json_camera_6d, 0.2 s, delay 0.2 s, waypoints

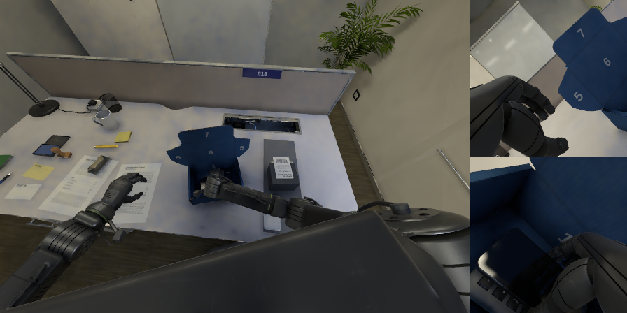R -91 123 746, 6 54 84, -20 -82 54, 81, tips 13 -10 103, 17 88 105, 4 89 105, -10 88 102, -24 87 86. L -316 104 529, 12 4 99, -20 98 -2, 33, tips 13 -16 105, 17 -62 105, 4 -62 105, -10 -63 102, -23 -64 91. Base. Camera 1459, 0 -55 -83
{"right": {"position": [-0.091, 0.123, 0.746], "rotation": [-0.979, 0.196, -0.059, -0.197, -0.820, 0.537], "gripper": 0.081, "thumb": [0.013, -0.010, 0.103], "index": [0.017, 0.088, 0.105], "middle": [0.004, 0.089, 0.105], "ring": [-0.010, 0.088, 0.102], "little": [-0.024, 0.087, 0.086]}, "left": {"position": [-0.316, 0.104, 0.529], "rotation": [0.972, 0.198, -0.129, -0.202, 0.979, -0.017], "gripper": 0.033, "thumb": [0.013, -0.016, 0.105], "index": [0.017, -0.062, 0.105], "middle": [0.004, -0.062, 0.105], "ring": [-0.010, -0.063, 0.102], "little": [-0.023, -0.064, 0.091]}, "base": [0.000, 0.000, 0.000]}

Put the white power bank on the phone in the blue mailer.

{"right": {"position": [-0.078, 0.082, 0.672], "rotation": [-0.922, 0.327, -0.208, -0.382, -0.859, 0.341], "gripper": 0.081, "thumb": [0.013, -0.009, 0.104], "index": [0.017, 0.088, 0.105], "middle": [0.004, 0.087, 0.105], "ring": [-0.010, 0.089, 0.102], "little": [-0.024, 0.087, 0.086]}, "left": {"position": [-0.316, 0.104, 0.528], "rotation": [0.970, 0.206, -0.128, -0.211, 0.977, -0.020], "gripper": 0.033, "thumb": [0.012, -0.016, 0.104], "index": [0.017, -0.062, 0.105], "middle": [0.004, -0.062, 0.105], "ring": [-0.010, -0.062, 0.102], "little": [-0.023, -0.064, 0.091]}, "base": [0.000, -0.001, 0.000]}
